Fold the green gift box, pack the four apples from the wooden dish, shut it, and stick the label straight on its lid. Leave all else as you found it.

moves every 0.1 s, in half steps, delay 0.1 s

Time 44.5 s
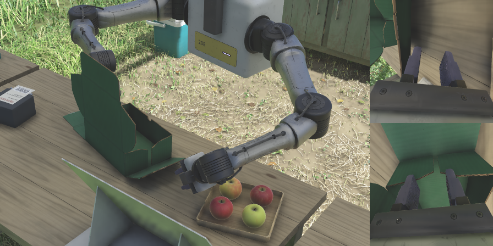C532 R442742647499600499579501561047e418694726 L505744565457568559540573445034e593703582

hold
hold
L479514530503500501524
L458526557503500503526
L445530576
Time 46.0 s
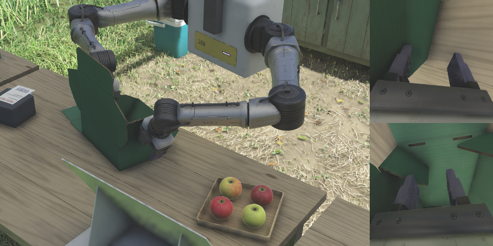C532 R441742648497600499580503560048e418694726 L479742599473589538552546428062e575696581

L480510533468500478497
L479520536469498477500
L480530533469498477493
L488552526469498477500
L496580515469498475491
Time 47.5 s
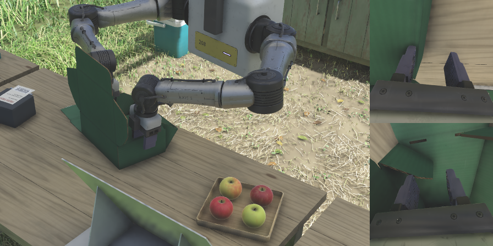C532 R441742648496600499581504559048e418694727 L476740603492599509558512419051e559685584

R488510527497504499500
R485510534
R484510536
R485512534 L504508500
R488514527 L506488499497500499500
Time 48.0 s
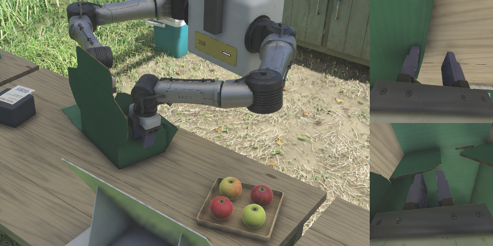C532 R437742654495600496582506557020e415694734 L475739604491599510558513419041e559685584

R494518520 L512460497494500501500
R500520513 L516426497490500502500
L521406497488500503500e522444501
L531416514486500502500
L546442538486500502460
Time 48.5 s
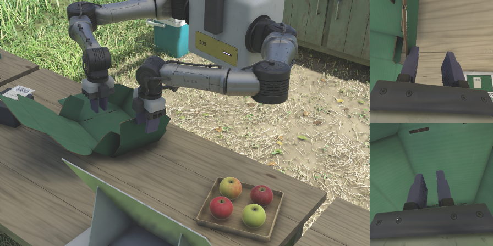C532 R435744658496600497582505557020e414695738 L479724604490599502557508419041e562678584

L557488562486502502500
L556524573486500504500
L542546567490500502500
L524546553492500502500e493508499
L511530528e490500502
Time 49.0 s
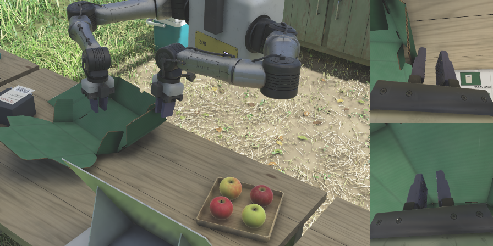C532 R435744658496600497582505557020e414695737 L491725619487599491557500418016e568674583

Le495498503
hold
L500500500
hold
hold
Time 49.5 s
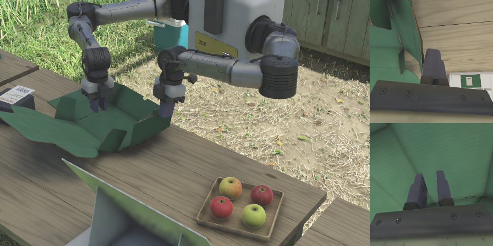C532 R435744658496600497582505557020e414695737 L492728621487599489557499418000e567674583

hold
R498500501 L497500499
L497500497
hold
hold
hold
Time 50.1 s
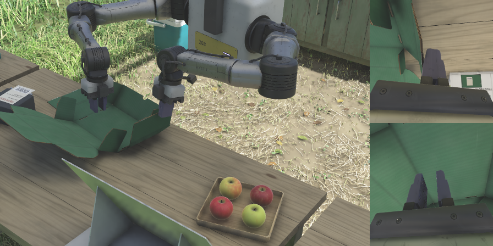C532 R435744658496600497582505557020e414695738 L491728621487599489557499418000e567674583

R510516484502494499530 L503488501500510500500
R518534467503488497500 L503474501497520499500
R528556452504484494500 L504460500497528497500
R530564451504482494500e524530443 L504454500496534495540
R523562465503486497500 L503456507496536495540
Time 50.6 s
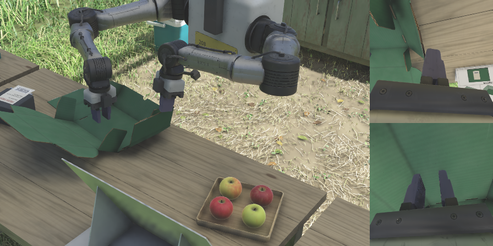C532 R439752651499600499577501564031e416699731 L492722621487599490544497410000e568672584

R511552482 L500462515496538495540
R503542497 L497476526496538495540
R502530499 L493484536496538495540
R505520487 L490494544496538495540
R510520473 L489500547495538494540
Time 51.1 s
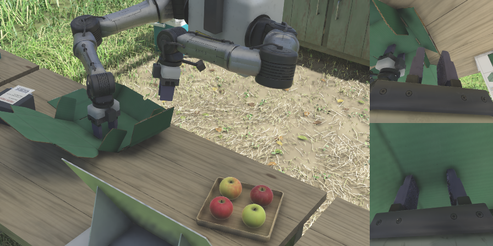C532 R441761647500600500574500567050e419704725 L491714627487599490512492401029e566667585

R516520458 L490508544495538494500
R524520447 L490512540496536495500
R505500497 L506500495500498500500
hold
hold
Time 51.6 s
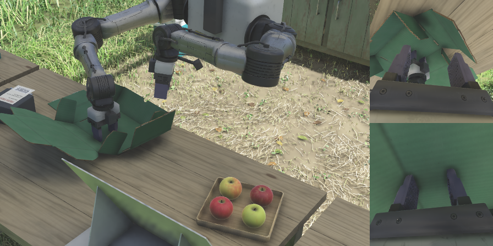C532 R442761643500600500574500567050e421705721 L490715633488599490494489401064e557667587

hold
hold
R497498499500500500493 L497502521499510498500
R495496494 L494506545497520497500
R492494493 L487512568497530497500
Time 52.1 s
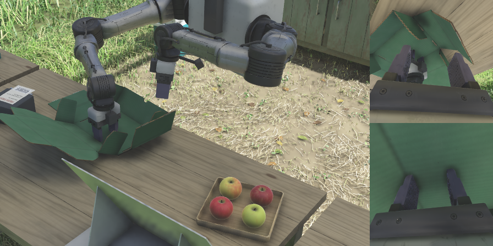C532 R442761643500600500574500567050e421705721 L490715635489599490491489401064e558667587

R489496494 L482518579497536497500
R494502496500500500493 L476524582496540495500e424498531
R499506498 L470532578496540495500e418502538
R500512500500500500496 L463542572496540495500
R500514500 L458548570496540495500
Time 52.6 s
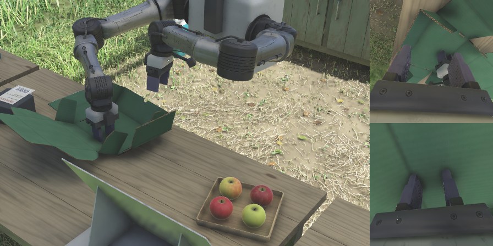C532 R440761641500600500574500567032e422704720 L484721655489599490459486410064e541666594

R500514500 L457552569494540496500
L458554566494540496500
L463560559497538497500
L469568547498532496500
L478576528499518498500
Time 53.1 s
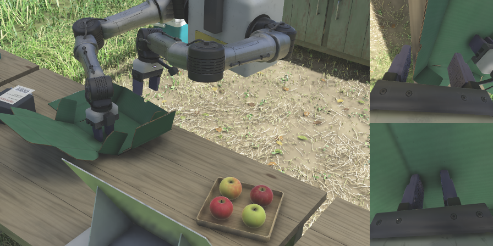C532 R440761641500600500574500567032e422705720 L473735671489599490430485430064e521674606

L485574509498506501493e480540514
L482548489e495524503
L476516476500500500500e503508497
L471490471505500496500e510498489
L472482473509500491500
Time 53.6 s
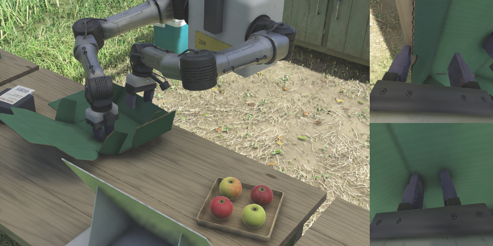C532 R440761641500600500574500567032e422705720 L467748671489599490426485434061e516683609

L473484475512500488493
L479490479512500488500
L487496486510500489493
L495500494507500492500
L503502503503500497493
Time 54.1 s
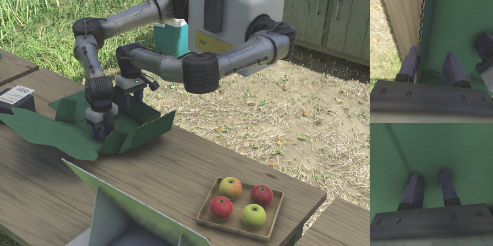C532 R440761641500600500574500567032e422704720 L462745666499600499426499433044e517684608

L510502508
L510502508500500500493
hold
L500500500500500500493
hold
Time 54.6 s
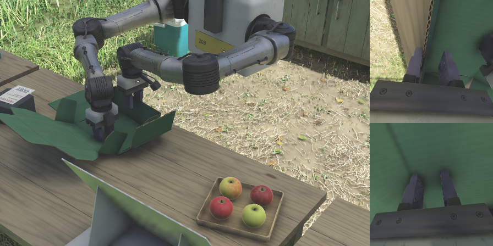C532 R440761641500600500574500567032e422704720 L464745668500600500426500433026e517684607

L499500498500500500493
hold
L499500498500500500493
hold
L502500499500500500497
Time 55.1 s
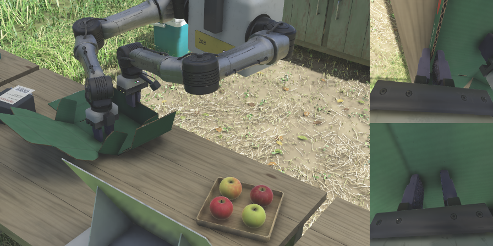C532 R440761641500600500574500567032e422704720 L464745668500600500426500433009e517684608

hold
L499500498500500500497
hold
hold
L499500498500500500504
hold
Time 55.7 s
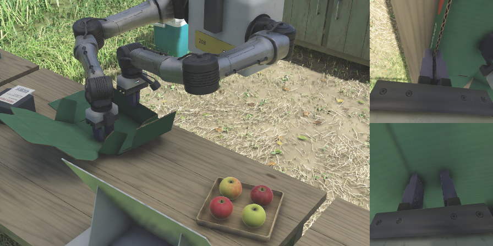C532 R440761641500600500574500567032e422704720 L464745668500600500426501433003e517684608

hold
hold
hold
R493490494 L500500500498500501492
R485464487 L501500497
R481446482 L503500488
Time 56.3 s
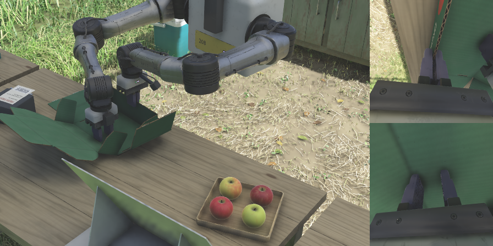C532 R440760641500600500574500567032e422704720 L464745668500600500426500433003e517684608

R481444482 L507500477
R482448484500502500500 L513502465
R483448486500502500540 L516502458
R481450487500500500540 L517502450
R478448486500500500540 L518502448
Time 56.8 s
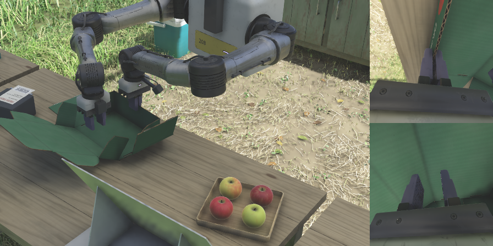C532 R435746637500600500574500567032e422698718 L466745660499600500426499433003e522684603

R474452488500500500540 L519502445e539494471
R473452488500500500540e502468495 L519502445
R469454490500500500540 L516500449
R467456491500500500539 L514500454
R461470496 L512500459
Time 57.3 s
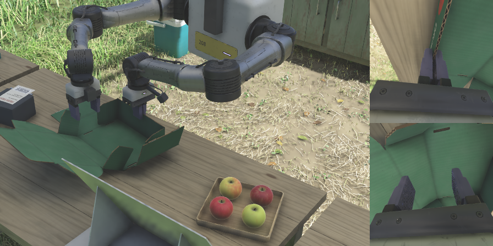C532 R428733634500600500574500567069e423690716 L470745647500600500425500433003e532684596

R458486500 L510502469
R466506507 L505506482
R480520509 L502508495
R490520507
hold
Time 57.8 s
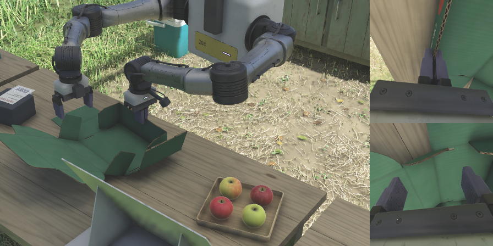C532 R420733635501600500574499567094e423689716 L472745641500600500426500433003e536684593

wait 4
R503500501
hold
hold
hold
R493528503
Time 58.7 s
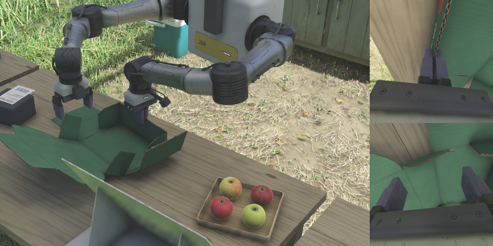C532 R420733635500600500574500567094e422690716 L472745641500600500426500433003e536684593

R488554508
R493558510
R503536507
R508514507
R512502512
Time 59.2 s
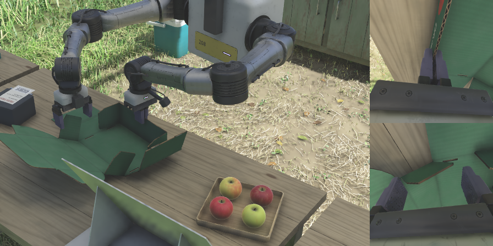C532 R418742636500600500574500567094e422695718 L472745641500600500426499433003e536684593

R522492519e491490518
R530488526
R540486534
R545490541
R549496543
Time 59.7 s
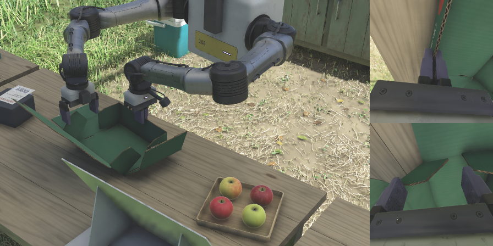C532 R424740641500600500574500567094e419694723 L472745641500600500426500433003e536684593

R548504542
R542512538
R534516531500500500492
R521516517
R511516504500500500500e499498503
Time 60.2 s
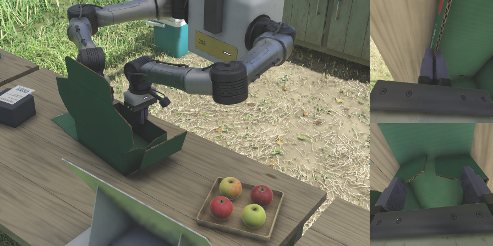C532 R435741651499600499574501567093e416695731 L472745641500600500426500433003e536684593

R504524500499500503500e501502497
R501528497499500503492
hold
R498528496497502503492
hold
